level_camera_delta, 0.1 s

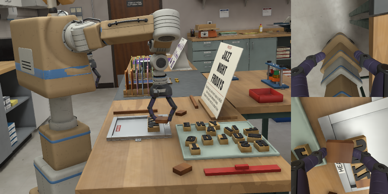R 48 403 1221, 1 100 1, -95 1 31, 45, tips 0 -31 146, 0 31 146. L -341 350 1742, 0 100 1, 99 0 -14, 56, tips 0 37 146, 0 -36 147. Base. Camera 467, -1 25 97, 100 6 0

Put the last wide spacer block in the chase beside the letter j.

R466507474499469501485t500511498i500483496 L500500500500500500501t500500500i500500500 B500500500
